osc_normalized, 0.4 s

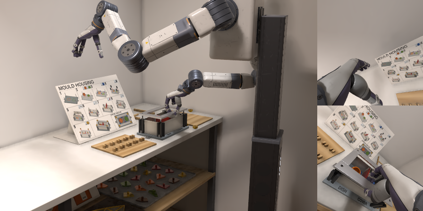R 380 -199 116, 10 -9 -99, 96 -25 12, 22, tips 15 29 124, 23 66 125, 7 66 126, -10 43 56, -22 42 51. L 671 100 427, 0 0 -100, -100 5 0, 96, tips 15 12 123, 21 -106 124, 4 -106 125, -13 -107 122, -28 -104 102. Base. Camera -284 1721 666, 35 -90 -25, -93 -36 0

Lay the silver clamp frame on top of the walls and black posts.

[0.012, -0.002, -0.041, -0.003, -0.003, 0.000, 0.86, 0.000, 0.000, 0.000, 0.000, 0.000, 0.000, 0.000, 0.000, 0.000, 0.000, 0.000, 0.000, 0.000, 0.000, 0.000, 0.000, 0.000, 0.000, 0.000, 0.000, 0.000, -1.00, 0.000, 0.000, 0.000, 0.000, 0.000, 0.000, 0.000, 0.000, 0.000, 0.000, 0.000, 0.000, 0.000, 0.000, 0.000, 0.000, 0.000, 0.000]
